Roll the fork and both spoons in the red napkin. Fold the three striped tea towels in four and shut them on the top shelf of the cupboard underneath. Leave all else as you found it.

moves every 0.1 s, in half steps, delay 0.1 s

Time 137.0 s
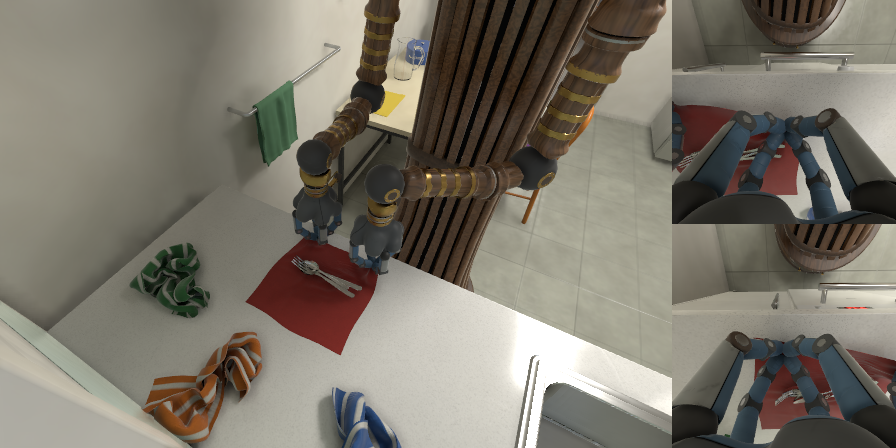C548 R489689410500600500527499404014t500480675i515499673m500514674r485499673e526632507 L526685383500600500596500527003t500513674i509501672m501490672r490503672e623632419

R498484512t500481503 L499482491
R498484512r489500501 L499484491
R498484512m500504500 L499486491
R500490506t500499500 L500490494
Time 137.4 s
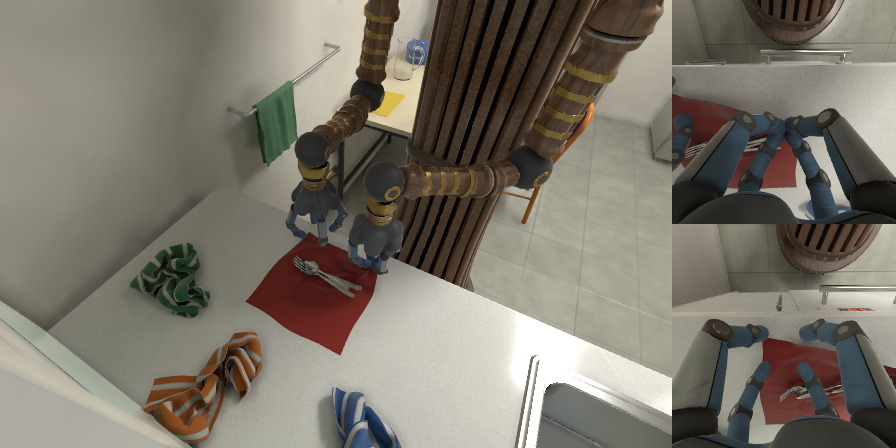C548 R488686413500600499527499404067t500456679i543500679m500543679r457500679e526632509 L526682381500600500596500527003t500513674i509501672m501490672r490503672e620632419

Re493500497
hold
hold
R500500504
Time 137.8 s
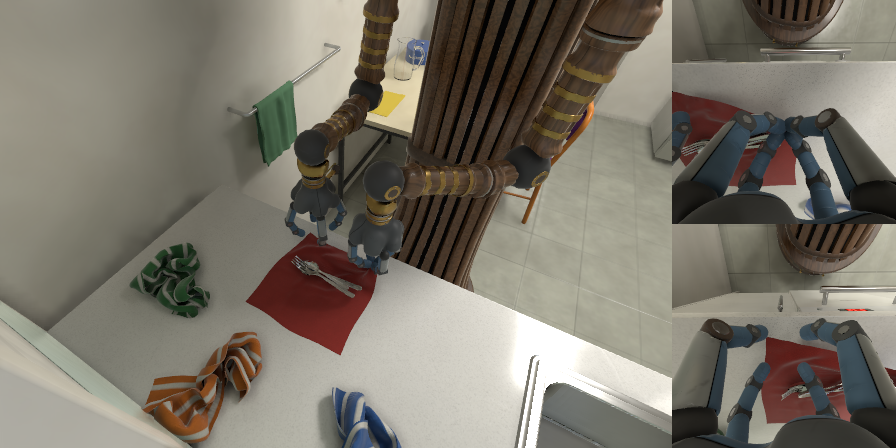C548 R488685413500600500527500404069t500456679i544500679m500545679r455500679e525632509 L525681380500600500596500527003t500513674i509501672m501490672r490503672e619632420

R500504506
R497508507
R496510509
R496510511
